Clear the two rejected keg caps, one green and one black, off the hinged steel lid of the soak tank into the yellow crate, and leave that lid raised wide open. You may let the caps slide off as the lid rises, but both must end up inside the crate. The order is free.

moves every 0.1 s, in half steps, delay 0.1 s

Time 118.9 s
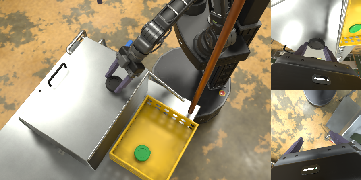C565 R451775507500600500523500403110e530702539 L476751373444575466551500414066e575694455

L516468498
L507490500
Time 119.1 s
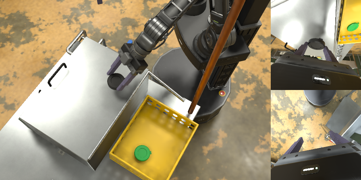C565 R451775507500600500523500403110e530702539 L478748372444575466551500414066e576694455

hold
hold
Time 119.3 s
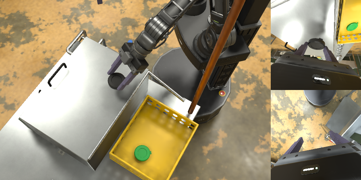C565 R451775507500600500523500403110e529702539 L478748372444575466551500414066e576694455

L528502477502496499500
L555506453503492498500
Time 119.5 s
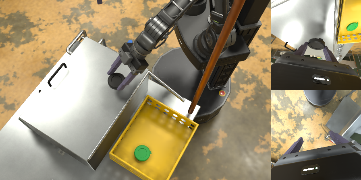C565 R451775508500600500523500403110e529702539 L480748370445576466552500415066e577693455

L571512439506490498500
L578518431505488496500
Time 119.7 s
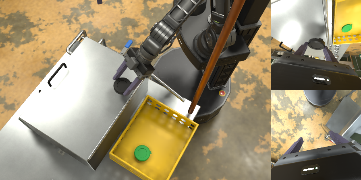C565 R451775507500600500523500403110e530702539 L488749364446577465555501417066e579692452

L579530428504488495500
L573544435504486495500
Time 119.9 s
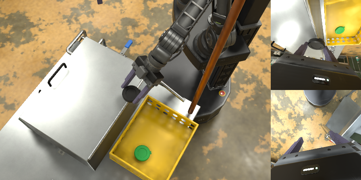C565 R451775507500600500523500403110e530702539 L494751358448578465558502419066e579692450

L563564440504486495500
L550580450502488493500
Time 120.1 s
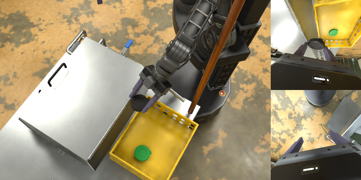C565 R451775507500600500523500403110e529702539 L503760349452580463563502422066e580691445

L542590459502488493500
L536594465502488493500
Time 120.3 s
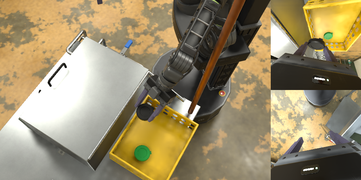C565 R451775507500600500523500403110e529702539 L507770344456582462566501425066e578691440

L532596469504488495500
L527598472502490496500
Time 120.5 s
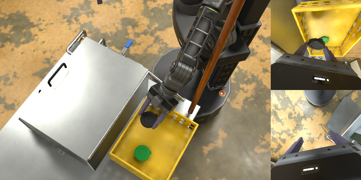C565 R451775507500600500523500403110e530702539 L511781340460583462570501428066e577692434

L519596478500492497500
L511586484502492499500
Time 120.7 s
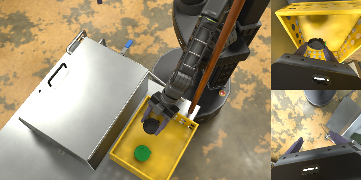C565 R451775507500600500523500403110e530702539 L513792337462584461572500430066e576693427

L507566490502492499500
L506548495500496500516
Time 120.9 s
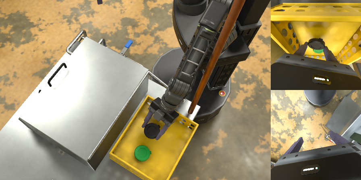C565 R451775507500600500523500403110e530702539 L514800336464585461574500433066e575694422

L503528500
L501510502500498500500
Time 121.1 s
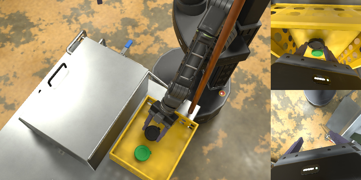C565 R451775507500600500523500403110e530702539 L514804336464584460574500433066e575695420

L501502502
hold
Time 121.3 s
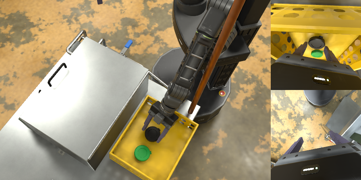C565 R451775507500600500523500403110e530702539 L514804336465585460575500434080e574695420

hold
hold
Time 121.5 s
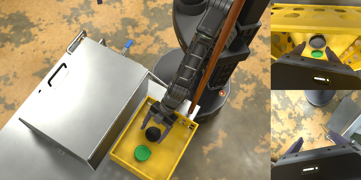C565 R451775507500600500523500403110e530702539 L514804336465585460575500434082e574695420

hold
hold
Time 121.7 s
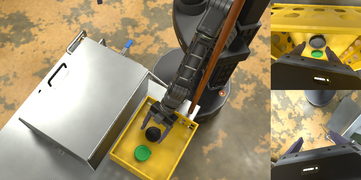C565 R451775507500600500523500403110e530702539 L514804336465585460575500434082e574695420

hold
hold
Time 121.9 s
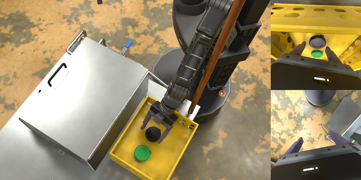C565 R451775507500600500523500403110e530702539 L514804336465585460575500434082e574695420

hold
hold
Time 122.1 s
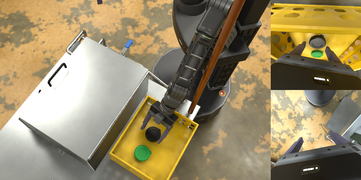C565 R451775507500600500523500403110e530702539 L514804336465585460575500434082e574695420

L499464498500498503500
L499430496498496504500
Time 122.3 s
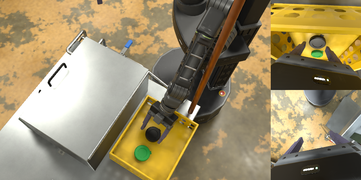C565 R451775507500600500523500403110e530702539 L514803336465585460575500434082e574695420

L492410499497496510500
L486400501498494511500
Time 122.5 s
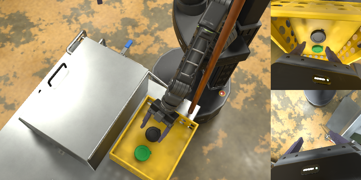C565 R451775507500600500523500403110e529702539 L513792335462583458576503436082e576693426

L478394504500496513500e498494554
L470396510499496516500e497496550
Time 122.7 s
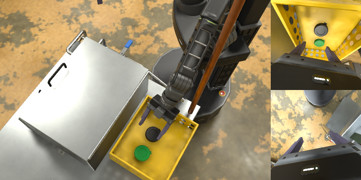C565 R451775507500600500523500403110e529702539 L511780335459581457577506437082e576692432

L460400517499496516500e496498545
L452406523498496514494
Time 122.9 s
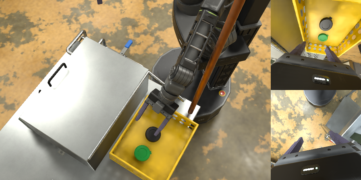C565 R451775507500600500523500403110e529702539 L506769337455578457578510438082e576692438

L442418529498496514500
L430430537498496514487
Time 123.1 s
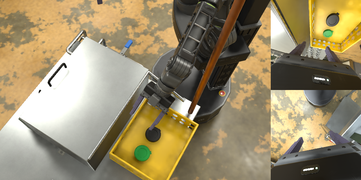C565 R451775507500600500523500403110e529702539 L502762339453576455578513439082e575692440

L422446543498496511500
L418462547497496510481
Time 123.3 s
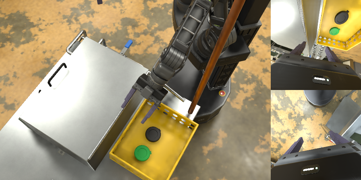C565 R451775507500600500523500403110e529702539 L491754345450573454579517441082e571693447

L412474549497496510500
L412480549497494510475
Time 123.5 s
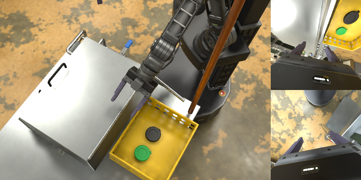C565 R451775507500600500523500403110e530702539 L484752349448571453579518442082e569694449

L410484550496494508500
L411486552498496507474
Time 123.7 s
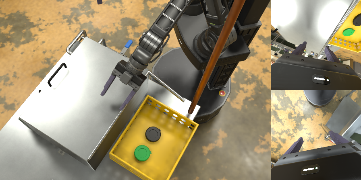C565 R451775507500600500523500403110e530702539 L471749355447569450580520444068e561699455

L411488552499496508500
L412488549499496508487
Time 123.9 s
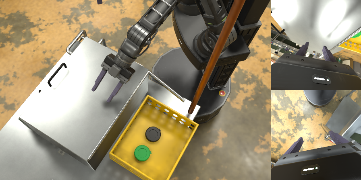C565 R451775507500600500523500403110e530701539 L461748361446567449581523445051e555703458

L412488549499496508500
L410488550497496510500
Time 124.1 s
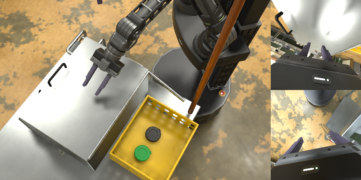C565 R451775507500600500523500403110e530701539 L450747367446565447581524447046e549707460

L410490550498496511500
L412490549500496510500
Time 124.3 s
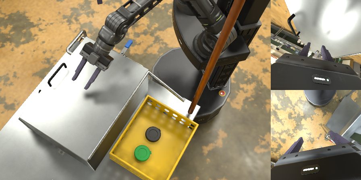C565 R451775508500600500523500403110e530701539 L440746372444563446581527448046e544712462

L416492548502498509500e450550500
L422492543501498512497
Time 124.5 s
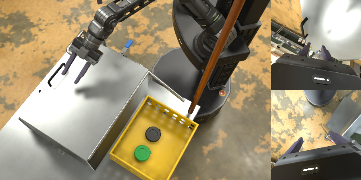C565 R451775507500600500523500403110e530701539 L430746378443562446581530450046e538718462

L440492533502498509500
L460494523502500506500
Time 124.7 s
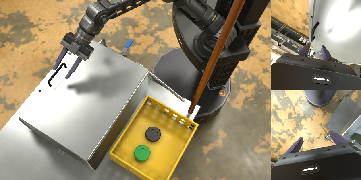C565 R451775508500600500523500403110e530701539 L424745381442560445581532451046e536721462

L483496510501500504500
hold
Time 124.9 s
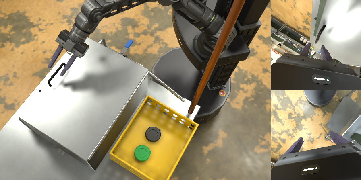C565 R451775507500600500523500403110e530701539 L420745383441560445580534451043e533723460

L503496500
hold
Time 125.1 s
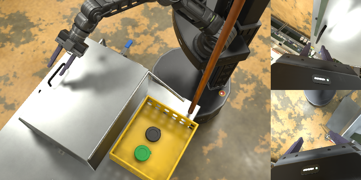C565 R451775508500600500523500403110e530701539 L420745383441559445580534451043e533723460

hold
hold
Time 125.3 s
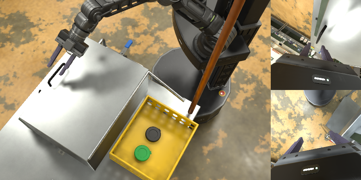C565 R451775508500600500523500403110e530701539 L420745383441559445580534451043e533723461

hold
hold
